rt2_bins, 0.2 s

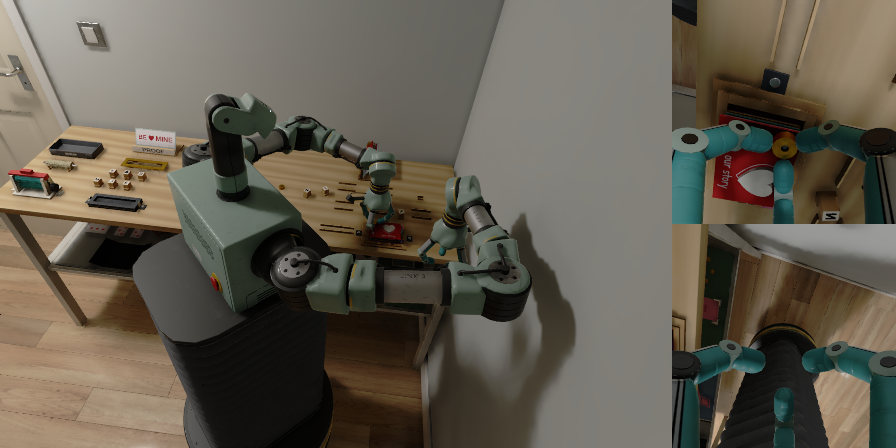R 470 -255 165, 0 0 -100, -84 -54 0, 36, tips 0 -26 133, 23 13 133, -22 13 133. L 523 54 35, 0 0 -100, -1 100 0, 23, tips 0 20 132, 17 -10 133, -17 -10 132. Base. Camera -231 -637 990, 47 55 -69, 79 -61 5

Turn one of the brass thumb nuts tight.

0 128 128 128 128 128 128 191 128 128 128 128 128 128 128 128 128 128 128 128 128 128 208 229 128 126 128 126 129 128 130 129 128 128 128 128
